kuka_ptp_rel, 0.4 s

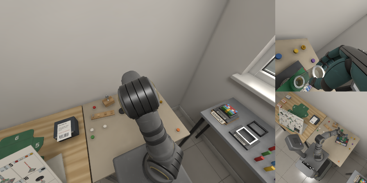R joints -35 23 -43 114 -33 33 89, 487 -112 173, 4 -1 -100, 42 -91 2, 25, tips 13 19 104, 17 57 105, 4 57 105. Torso joints 579. Base. Camera 12 128 749, 62 -27 -74, -40 -92 0

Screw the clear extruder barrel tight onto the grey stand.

PTP_REL {A1 8.37, A2 18.54, A3 0.95, A4 -26.89, A5 21.81, A6 35.45, A7 21.88}
GRIP(9.8)
SET_thumb({thumb_x 0.8, thumb_y -0.2, thumb_z 0.1})
SET_index({index_x 0.7, index_y 1.2, index_z 1.0})
SET_middle({middle_x 0.3, middle_y 1.1, middle_z 0.6})
